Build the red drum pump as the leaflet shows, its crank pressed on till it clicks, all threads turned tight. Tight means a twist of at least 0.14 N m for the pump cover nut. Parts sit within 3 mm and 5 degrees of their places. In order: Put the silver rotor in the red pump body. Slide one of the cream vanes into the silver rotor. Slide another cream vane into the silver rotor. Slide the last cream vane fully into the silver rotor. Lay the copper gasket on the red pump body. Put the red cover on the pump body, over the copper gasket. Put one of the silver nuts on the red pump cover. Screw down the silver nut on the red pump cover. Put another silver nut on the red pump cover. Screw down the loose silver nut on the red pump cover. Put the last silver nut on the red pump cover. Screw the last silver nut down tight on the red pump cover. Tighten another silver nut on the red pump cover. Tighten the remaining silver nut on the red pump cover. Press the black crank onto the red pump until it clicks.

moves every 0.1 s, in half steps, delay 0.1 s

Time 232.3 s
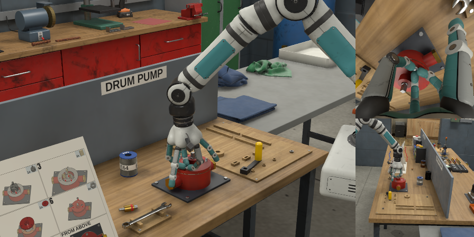C521 R507675607508600504430502571008t500488633i599468640m508510633r493510633l405469643e576545585

R500498500498492500500t500499500i499500500m501500500r500501500l496499498
R500500500498458500500m501501500
R502500500500422502500t500498500r500501500
R504498502500408502500i502500499m501502500r499501500
R504498502500406500500t500498500i505499497r499502500
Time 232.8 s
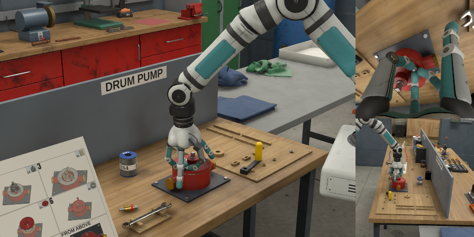C521 R506675607506600506411503546010t500487633i594469644m509510633r493511633l402468641e577544584

R504498502500406500500
R504498500500406500500r499501500l498499499
R504498500500406500500i507498495l494498496
R502498502500412500500i507497494m499500500l491497493
R502498502500446500500t500501499i506498496l490497492
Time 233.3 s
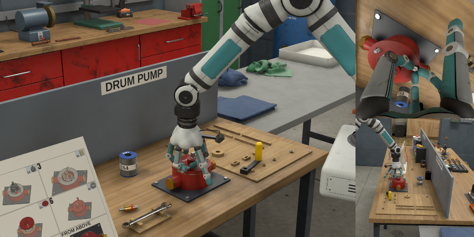C521 R506675607499600508409503459014t500485633i600468640m509512633r492512633l400467640e579542584

R504498500500482500500i509497492
R502498500500496502500i509497492r500499499l494498495
Ri506498494
Ri503499497
R502498502t500502500i503499498m499498500r501498500l498499498
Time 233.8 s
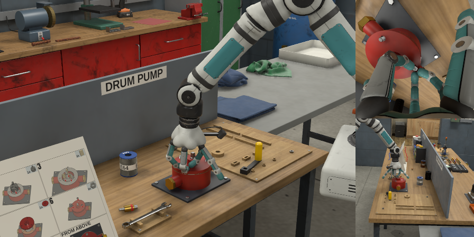C521 R506675607496600508422502438013t500485633i610464631m509512633r491512633l389464631e580542584

R502498502500502500500t500505500m497496500r503496500
R502498502500512500500t500505500m497496500l499500499
R502498502500544500500t500501500m497496500r503496500
R500500500500576500500t500502498m498498498r501499498
R502500500500592500500t500505495i497501503m496497495r502497496l502501502
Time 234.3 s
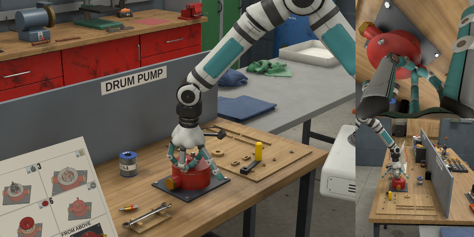C521 R506674607498600509413502451008t500488634i613463629m508509634r493510634l387463629e580542584

R502500502500594500500t500508494i494502505m494496494r503495495l506502505
R502500502500594500500t500508494i494502505r504494495
R502500502500594500500i494502505l506502505
R500500502498594500500i494502505l506502505
R500500502500588500500i494502505r503494495l506502505
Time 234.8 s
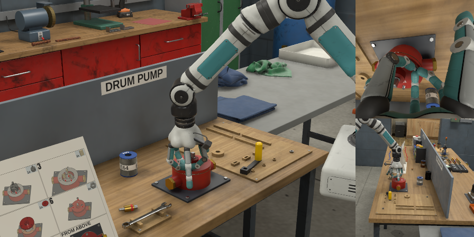C521 R507674607506600507407503536008t500487633i607465634m508509633r494510633l393465634e577544584

R502500500500554500500i494502504l506502504
R502500500500520502500i494502504r502493495l506502504
Ri495502503l506502504
Ri494502503l507502504
R502498500500498500500t500506495i497501502m495497496r502495496l504501502
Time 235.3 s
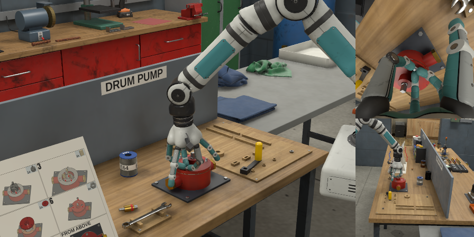C521 R506675607508600504431502572008t500487633i598468641m508509633r493510633l402468641e576545585

Rt500502499i501500500m498499499r501498499l499500499
R502498500500490500500t500499500i504499498m501500500r500501500l495499497
R502498500500456500500m501501500
R502500500500422500500t500498500r500501500
R504498502500408500500m501502500r499502500
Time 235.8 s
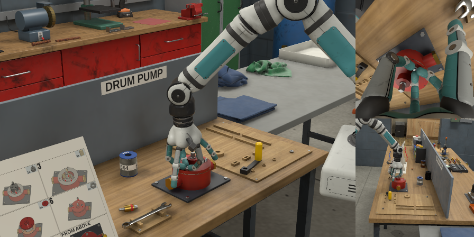C521 R506675607507600505420503560009t500487634i598468641m508509633r493511633l402469641e576545585

R504498502500406500500t500498500m501502500
R504498500498406500500i501499499l499499499
R504498500498406500500i507497495r499500500l493497495
R504498502500406500500t500501500i510497492m500501500l490496492
R502498502500412500500t500501500i510497492m499501500l490496492
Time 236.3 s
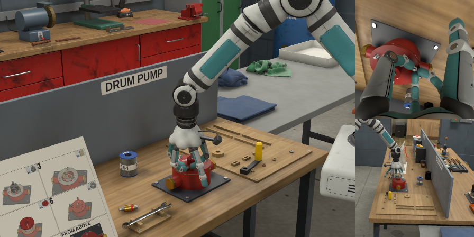C521 R506675607501600508403503476014t500484634i600467639m509511633r492512633l400468639e579543584

R502498500500446500500t500501499i507498494l492497494
R502498500500482502500i505498495
R502498502
R502498502500500500500
Rl498500498
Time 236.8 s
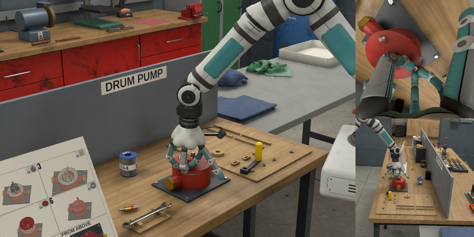C521 R506675607496600508422502438013t500486633i611464630m509512633r492512633l389464631e580542584

Rt500502500i501500499m499498500r501498500
R502498502500502500500t500505500m497496500r503495500
R502498502500512500500m497496500
R502498502500544500500t500500499m497495499r503495499
R502500500500576500500t500502498m498498498r501499498
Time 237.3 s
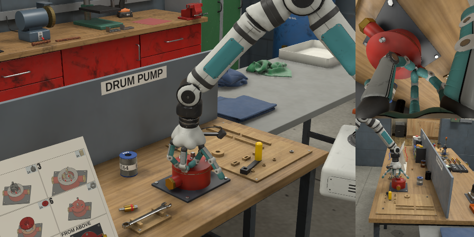C521 R507674607497600508419503441008t500488634i612464629m508510634r493509634l390465632e580542584

R502500500500590500500t500505496i499500501m496497496r503497496l499499499
R502500502500594500500t500508494i497501503m495497495r504495494l502500502
R502498502500596500500t500509494i495502505m495496495r504493494l505501504
R502498502500594500500i494502505l507502506
R502500502500594500500i494502505m494495495l506502505
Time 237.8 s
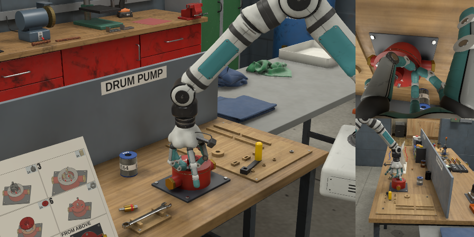C521 R506674607505600508402503519008t500487633i610464631m508509633r494510633l392465633e577544584

R502500502500588502500i494502505r503493495l506502505
R502500500500554502500i494502504m494496495r502492495
R502500500500518500500i494502504m494495495r501491495
Ri494502504m494496495
Ri493502504
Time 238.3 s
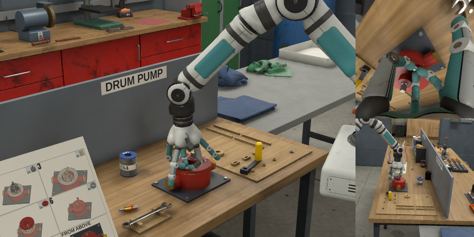C521 R506674607508600504430503572008t500487634i601467638m509508633r495511633l399467639e576545585

Rt500507495i496501503m496497496r501493496
Rt500502498i501500499m499499499r500497499
Rt500499500i504499497m500501500r500501500
hold
Rt500498500m501501500r499501500
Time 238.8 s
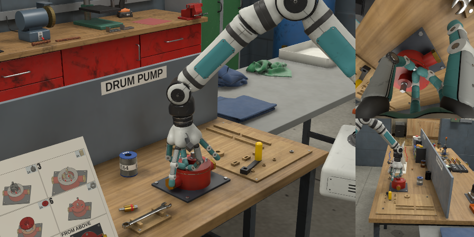C521 R506674607508600504430503571009t500487634i598469640m509508633r495511634l400467640e576545585

Rm501501500r499501500
Rt500497500i504498498m502503500r497503500l496499497
Rt500497499i508497495m501505499r497503499l493498495
Ri510497493m501504500r497502499
Ri508498494m500503500l494498495
Ri505498495r498500500
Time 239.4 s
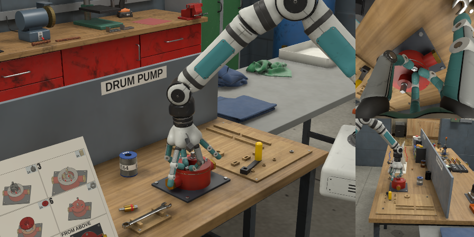C521 R506675607508600504430503571017t500483633i607465634m510512632r492514633l395466636e576545585

Ri503499497
Rl496499497
Ri504499496r499499500l496499497
Ri504499496l496499496
R502496502t500499500m500501500r499500500l497499497
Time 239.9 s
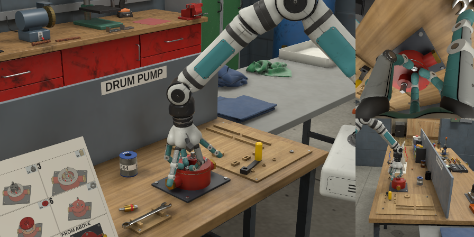C521 R506675607508600504430503571018t500483633i609465633m510514633r490514633l390464632e576545585

R502488502500492502500l497499497
R504480500498482502500
R504476500498472502500
R502478502498466502500l497499497
R502484500500470500500l497499497
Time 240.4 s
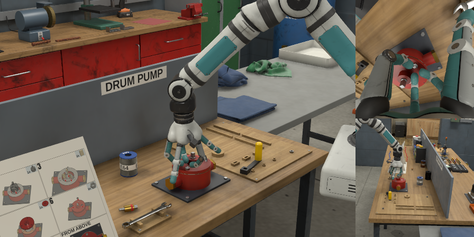C521 R506671607506600504421502562020t500482633i610465632m510514633r489514633l389464631e578543584

R502488500500480500500
R502494500500490500500
hold
R504498502
hold
